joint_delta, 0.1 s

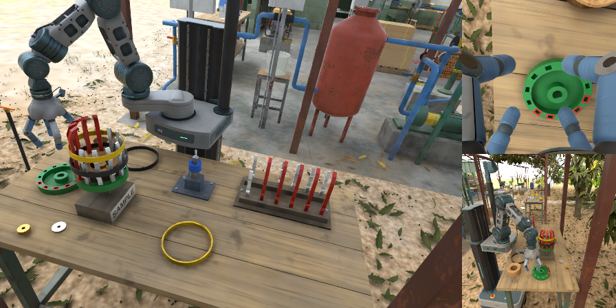R joints 56 -30 11 124 0 45 -87, 432 -281 129, 0 0 -100, 49 87 0, 80, tips 0 -50 158, 49 0 158, 0 50 158, -50 0 158. Torso joints 566. Base. Camera 1041 558 714, -79 -24 -56, -35 93 10

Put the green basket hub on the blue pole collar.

R501500499501499499500501t500501500i499500500r500500500 B513500538
